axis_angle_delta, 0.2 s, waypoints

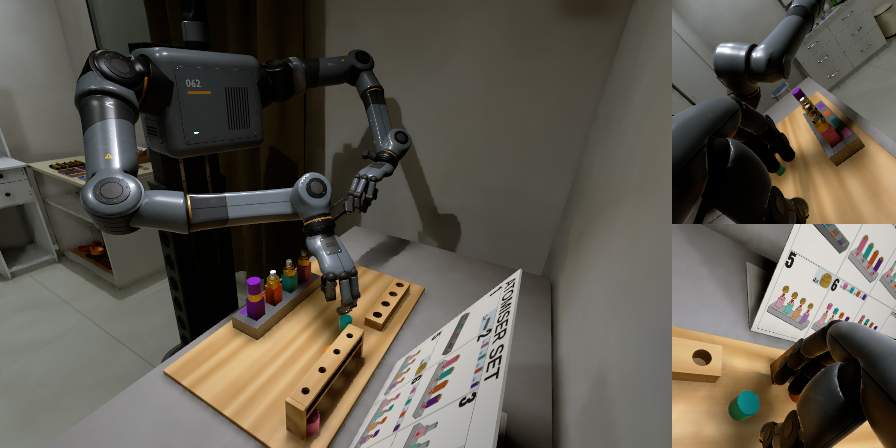R 584 -54 86, 0 0 -100, 93 -36 0, 37, tips 16 20 123, 26 73 125, 6 74 125, -13 40 66. L 446 195 182, 5 -33 -94, -12 93 -34, 36, tips 17 -20 123, 26 -73 125, 6 -72 124, -13 -40 67. Camera 925 -482 493, -58 70 -40, 76 65 4

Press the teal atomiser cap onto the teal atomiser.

right position: 1.1 1.3 -2.1; rotation: 0.19 -0.98 0.03 0.4; gripper: 3.6; thumb: 0.0 0.0 0.0; index: 0.0 0.0 0.0; middle: 0.0 -0.1 0.0; ring: 0.0 0.0 -0.1
left position: 0.0 -0.1 0.0; rotation: -0.02 -0.18 -0.98 0.5; gripper: 3.5; thumb: 0.0 0.0 0.0; index: 0.0 0.0 0.0; middle: 0.0 0.2 0.0; ring: 0.0 0.0 0.0
